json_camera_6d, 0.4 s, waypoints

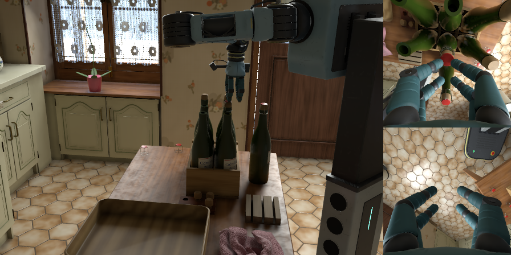R 623 -275 1756, -2 94 34, -72 22 -65, 33, tips 19 -25 131, 19 25 131, -19 25 131, -19 -25 131. L 152 -108 1454, -1 94 34, -5 -34 94, 12, tips 18 14 130, 19 -14 130, -19 -12 130, -19 14 130. Base. Camera 724, 1 -94 -34
{"right": {"position": [0.623, -0.275, 1.756], "rotation": [0.691, 0.257, -0.676, -0.723, 0.225, -0.654], "gripper": 0.033, "thumb": [0.019, -0.025, 0.131], "index": [0.019, 0.025, 0.131], "middle": [-0.019, 0.025, 0.131], "ring": [-0.019, -0.025, 0.131]}, "left": {"position": [0.152, -0.108, 1.454], "rotation": [-0.999, 0.005, -0.054, -0.053, -0.340, 0.939], "gripper": 0.012, "thumb": [0.018, 0.014, 0.130], "index": [0.019, -0.014, 0.130], "middle": [-0.019, -0.012, 0.130], "ring": [-0.019, 0.014, 0.130]}, "base": [0.000, 0.000, 0.000]}

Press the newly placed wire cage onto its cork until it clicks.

{"right": {"position": [0.623, -0.275, 1.756], "rotation": [0.691, 0.257, -0.676, -0.723, 0.226, -0.653], "gripper": 0.033, "thumb": [0.019, -0.025, 0.131], "index": [0.019, 0.025, 0.131], "middle": [-0.019, 0.025, 0.131], "ring": [-0.019, -0.025, 0.131]}, "left": {"position": [0.152, -0.114, 1.452], "rotation": [-0.999, 0.005, -0.054, -0.053, -0.339, 0.939], "gripper": 0.012, "thumb": [0.018, 0.015, 0.130], "index": [0.019, -0.015, 0.130], "middle": [-0.019, -0.014, 0.129], "ring": [-0.019, 0.015, 0.129]}, "base": [0.000, 0.000, 0.000]}
